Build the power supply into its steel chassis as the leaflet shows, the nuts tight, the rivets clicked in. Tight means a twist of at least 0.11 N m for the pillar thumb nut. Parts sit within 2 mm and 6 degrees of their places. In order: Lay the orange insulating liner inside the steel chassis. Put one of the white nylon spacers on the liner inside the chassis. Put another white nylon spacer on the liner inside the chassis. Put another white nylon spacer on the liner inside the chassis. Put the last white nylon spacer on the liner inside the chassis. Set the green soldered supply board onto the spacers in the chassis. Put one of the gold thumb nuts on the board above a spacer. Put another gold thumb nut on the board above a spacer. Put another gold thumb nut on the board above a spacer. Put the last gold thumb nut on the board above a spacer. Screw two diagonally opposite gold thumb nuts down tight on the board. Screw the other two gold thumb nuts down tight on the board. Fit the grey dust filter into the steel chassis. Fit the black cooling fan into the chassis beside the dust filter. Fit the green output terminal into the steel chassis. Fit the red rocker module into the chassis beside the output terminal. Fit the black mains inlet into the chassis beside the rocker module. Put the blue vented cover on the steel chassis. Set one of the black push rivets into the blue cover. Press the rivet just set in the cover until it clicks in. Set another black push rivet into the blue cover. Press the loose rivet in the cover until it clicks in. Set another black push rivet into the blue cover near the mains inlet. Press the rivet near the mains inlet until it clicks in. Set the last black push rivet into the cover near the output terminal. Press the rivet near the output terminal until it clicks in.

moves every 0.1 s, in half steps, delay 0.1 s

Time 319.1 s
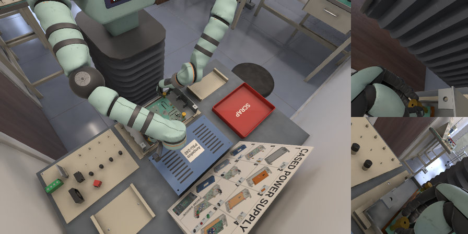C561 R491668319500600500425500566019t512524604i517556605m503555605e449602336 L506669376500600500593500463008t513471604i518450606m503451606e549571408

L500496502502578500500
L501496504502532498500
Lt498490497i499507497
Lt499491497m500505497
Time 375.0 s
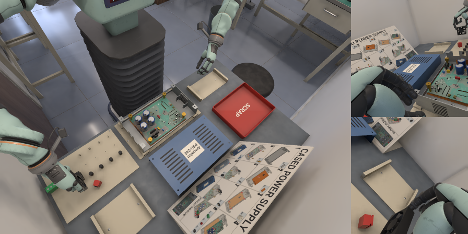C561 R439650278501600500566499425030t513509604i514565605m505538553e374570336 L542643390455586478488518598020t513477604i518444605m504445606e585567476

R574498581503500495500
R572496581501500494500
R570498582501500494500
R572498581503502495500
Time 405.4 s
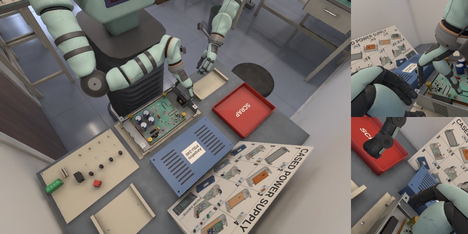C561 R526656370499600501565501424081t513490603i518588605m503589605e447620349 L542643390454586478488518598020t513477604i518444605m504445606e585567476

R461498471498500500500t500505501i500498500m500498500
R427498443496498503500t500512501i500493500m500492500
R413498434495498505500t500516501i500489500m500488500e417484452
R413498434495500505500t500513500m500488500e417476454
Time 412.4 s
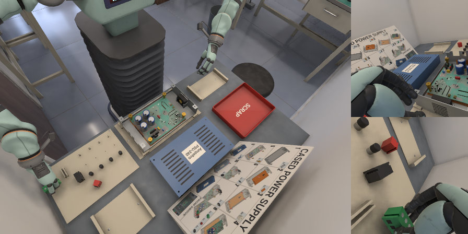C561 R409668277475594476568500427015t513525605i518551605m503553605e366574341 L542643390455586478488518598020t513477604i518444605m504445606e585567476

R524442530500480500500
R544456548498462500500
R557474562496452501500
R566492572498446498500
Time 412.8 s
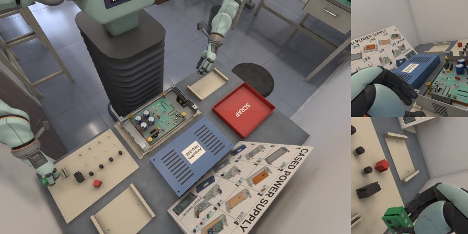C561 R415656283478594472579500438015t513525605i518551605m503553605e365563343 L542643390455586478488518598020t513477604i518444605m504445606e585567476

R570498576498444498500
R570500576498444500500
R570500576498442500500
R570498576498442498500
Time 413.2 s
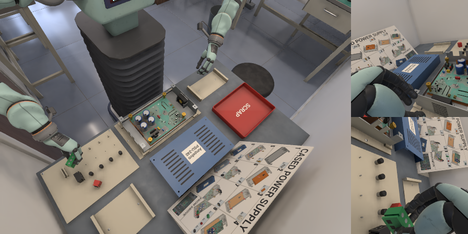C561 R430655298491593463597499475015t513525605i518551605m503553605e365563344 L542643390455586478488518598020t513477604i518444605m504445606e585567476

R570498574496444499500
R570498574496444499500
R570498576498442500500
R572500575498442500500
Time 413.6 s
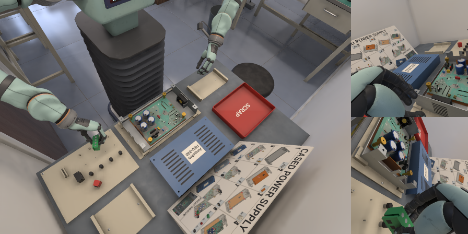C561 R448655315510591461597499523015t513525605i518551605m503553605e372563337 L542643390455586478488518598020t513477604i518444605m504445606e585567476

R570500572498444500500
R565500568498448500500
R547508550498462500500
R526518529498476500500
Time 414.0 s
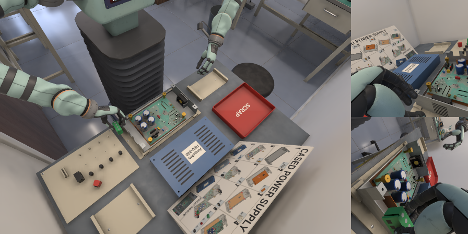C561 R464655330525591466581500559015t513525605i518551605m503553605e387561328 L542643390455586478488518598020t513477604i518444605m504445606e585567476

R509512514
R501502506
hold
hold
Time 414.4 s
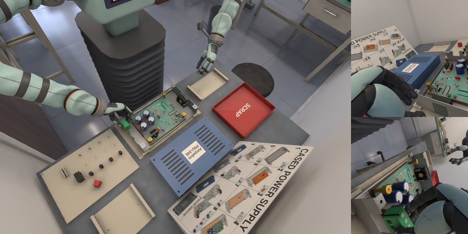C561 R466658333527590467576500565015t513525605i518551605m503553605e389563327 L542642390455586478488518598020t513477604i518444605m504445606e585567476

R501498504502504500500
R501500504504508499500
R501502504
R500504502
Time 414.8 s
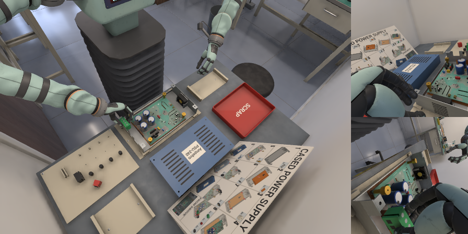C561 R466658333526591468578499562015t513525605i518551605m503553605e388564328 L542643390454586478488518598020t513477604i518444605m504445606e585567476

R498506502
R498504502
R497500505
R497498505
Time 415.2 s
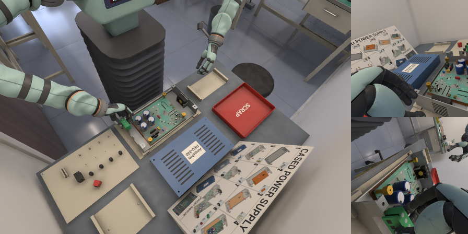C561 R466660333526591468579499562015t513525605i518551605m503553605e388566328 L542643390455586478488518598020t513477604i518444605m504445606e585567476

R498500502502500502500
R500502502505500505500t502514496
R502506500507500507500
R502506498510502508500
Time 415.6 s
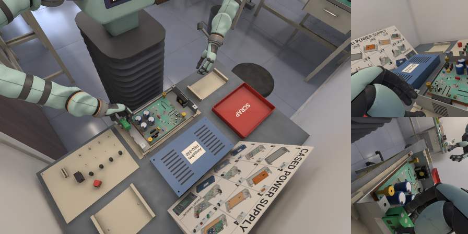C561 R466660333525592470579499562015t513525605i518551605m503553605e390565327 L542643390455586478488518598020t513477604i518444605m504445606e585567476

R502502498
hold
hold
R498508502500498500500
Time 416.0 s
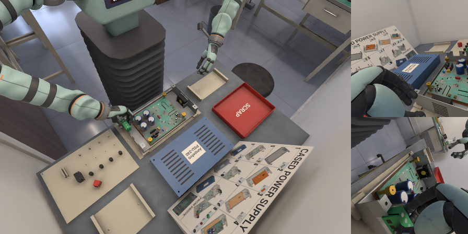C561 R466662333521594474579499561015t513525605i518551605m503552605e395563325 L542643390454586478488518598020t513477604i518444605m504445606e585567476

R498518502500496500500
R500520502
R500516502
R498506502
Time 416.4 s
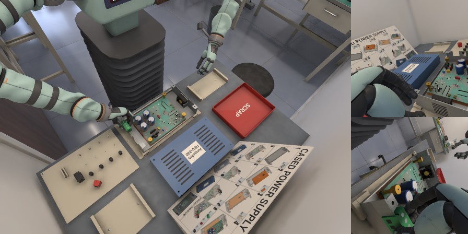C561 R466665333522594474578499563015t513525605i518551605m503552605e396566325 L542643390455586478488518598020t513477604i518444605m504445606e585567476

hold
hold
hold
Rt501511497i499493498m501497499
Rt500504499i500498499m500499499
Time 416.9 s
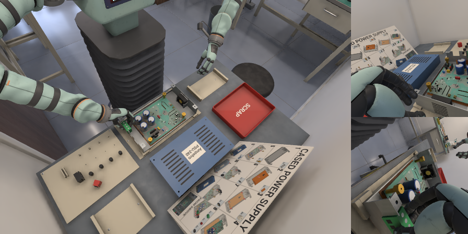C561 R466666333522594474578499563015t513525605i518551605m503552605e396567325 L542643390454586478488518598020t513477604i518444605m504445606e585567476

Rt500499500i500501500m500501500
Rt500499500i500501500
Rt500498500i500502500m500502500
Rt500498500i500502500m500503500
Rt500494500i500507500m500506500
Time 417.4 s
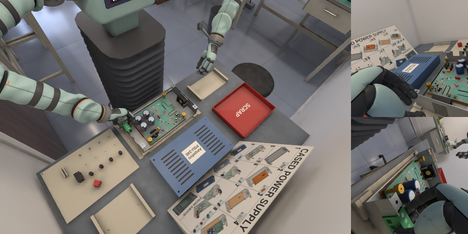C561 R466666333522594474578499563018t513523605i518553606m503554605e396567325 L542643390454586478488518598020t513477604i518444605m504445606e585567476

Rt500495500m500506500
Rt500497500
hold
hold
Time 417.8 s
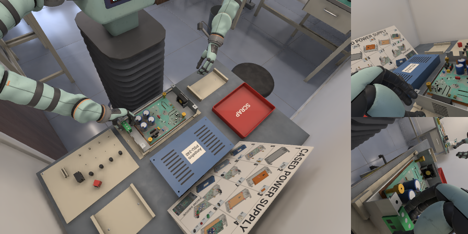C561 R466666333522594474578499563029t513518605i518560606m503560605e396567325 L542643390454586478488518598020t513477604i518444605m504445606e585567476

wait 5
R498494502
R498472502
R500450502
R500452500
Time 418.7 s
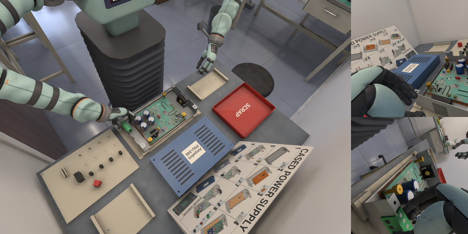C561 R466664333522594474578499563030t513518605i518560606m503561605e396564325 L542643390454586478488518598020t513477604i518444605m504445606e585567476

R498464502
R498480502
hold
hold
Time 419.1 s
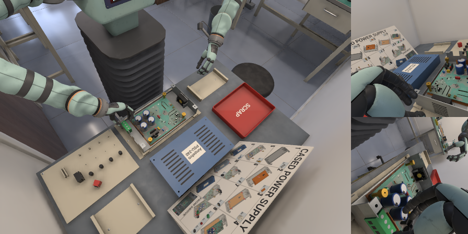C561 R466656333522594474578499563030t513518605i518560606m503561605e396557326 L542643390454586478488518598020t513477604i518444605m504445606e585567476

hold
R489496476508536500500t500499500i500502500m500501500
R479496447516570501500
R471498438518582500500m500501500
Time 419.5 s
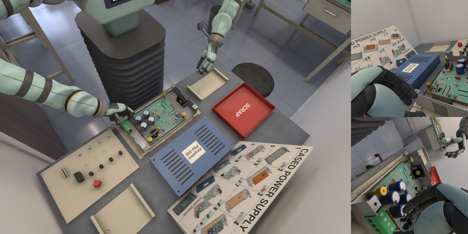C561 R466656331519595475584498554030t513518605i518561606m503561605e392558326 L542643390454586478488518598020t513477604i518444605m504445606e585567476

R468496435517584503500t500499500
R468496433517584503500
R470496435516584501500
R472496434516584499500
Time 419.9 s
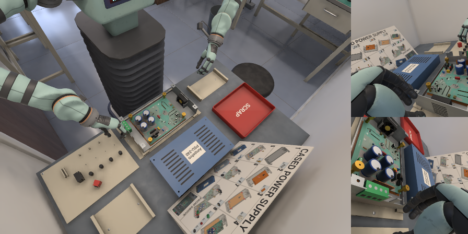C561 R458657315501599483599497486032t513517605i518562606m503562605e377569333 L542642390455586478488518598020t513477604i518444605m504445606e585567476

R472496434516584497500
R470496435513584491500
R469496437509584486500e495514503
R467498437507586482500e500514500
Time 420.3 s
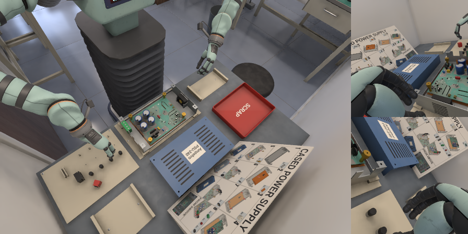C561 R453656302498600495576498435033t513517605i518562606m503562605e376571334 L542643390454586478488518598020t513477604i518444605m504445606e585567476

R467498437505584483500
R469498437507584482500
R469500439507582484500
R473508448505574487500
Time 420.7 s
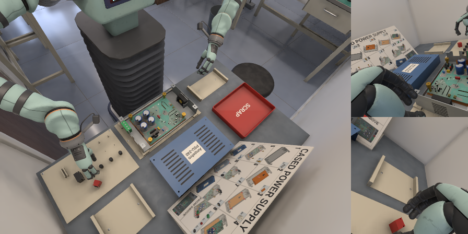C561 R446656288509600499522497403033t513517605i518562606m503562605e376575334 L542642390455586478488518598020t513477604i518444605m504445606e585567476

R477522458504562489500
R487536476501536494500
R495542495
R498526502
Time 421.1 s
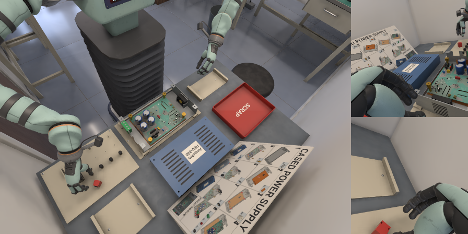C561 R441662279517599497479500402033t513517605i518562606m503562605e380582332 L542643390455586478488518598020t513477604i518444605m504445606e585567476

hold
R498498502
hold
R502500502
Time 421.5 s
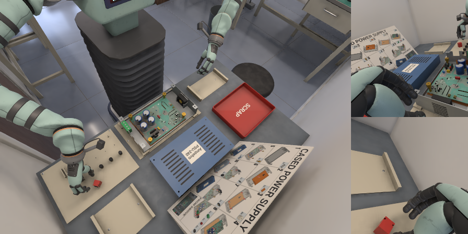C561 R441665279517599496478500402033t513517605i518562606m503562605e381584332 L542642390455586478488518598020t513477604i518444605m504445606e585567476

R514518499500500498500
R524536497e529530492
R518540498
R508532500
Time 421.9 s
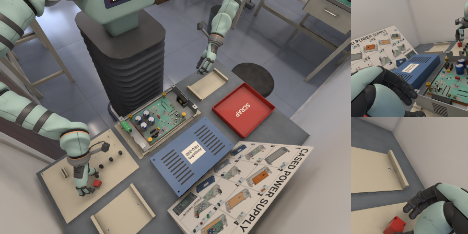C561 R445672278517598496478500402033t513517605i518562606m503562605e385590331 L542643390455586478488518598020t513477604i518444605m504445606e585567476

R500518502
R498504502
hold
hold
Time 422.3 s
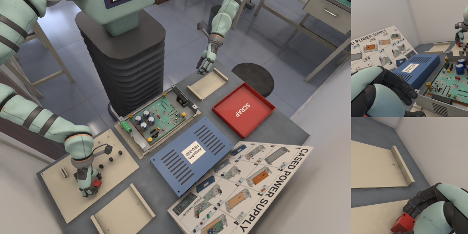C561 R445675278517598496478500402033t513517605i518562606m503562605e386592332 L542642390455586478488518598020t513477604i518444605m504445606e585567476

Rt500504500i500496500m500497500
Rt500506500i500494500m500495500
Ri500494500
Rt500505500i500494500m500495500
Rt500505500i500494500m500495500
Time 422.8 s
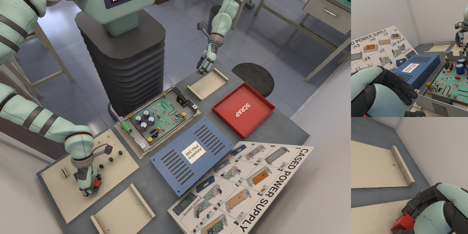C561 R445675278517598496478500402024t513521605i518557606m503558605e386592332 L542643390454586478488518598020t513477604i518444605m504445606e585567476

Ri500494500m500495500
Rt500500499i499499500m500495500
Rt500506498i499495498m500499499
Rt501512496i499493497m500499498
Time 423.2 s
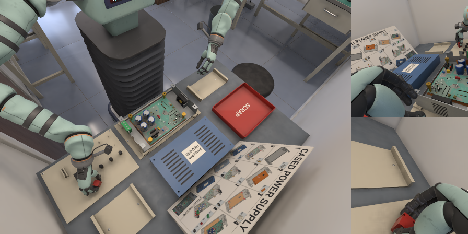C561 R445675278517598496478500402019t513522605i518554606m503553606e386592332 L542643390455586478488518598020t513477604i518444605m504445606e585567476

Rt501517495i500490496m500498498
Ri500491497
Rt501514496m501496499
Rt501511497i499493498
